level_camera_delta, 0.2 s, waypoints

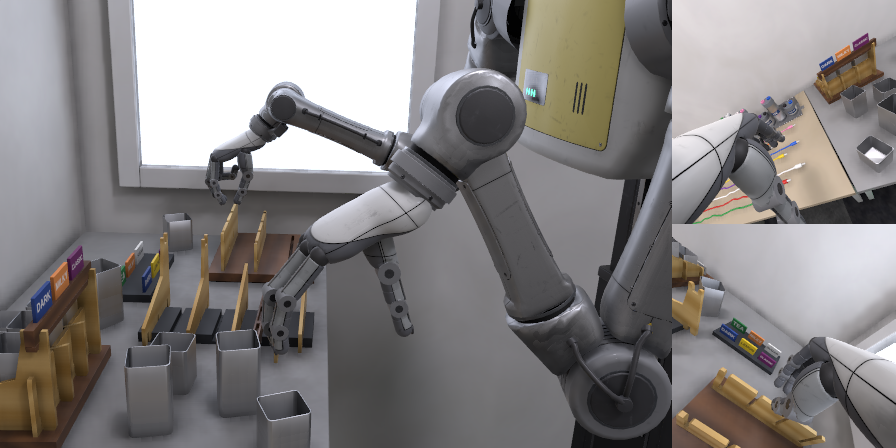R -208 410 1399, -3 100 -2, -100 -3 -4, 14, tips 16 36 134, 25 65 136, 7 65 136, -11 43 71. L 16 299 598, 0 100 0, 97 0 23, 104, tips 9 10 133, 25 -112 135, 6 -113 135, -11 -113 131. Base. Camera 560, 1 31 95, 100 -4 0

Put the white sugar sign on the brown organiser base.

R453511490500500500499t500500500i500500500m500500500r500500500 L500500500500500500500 B500500500
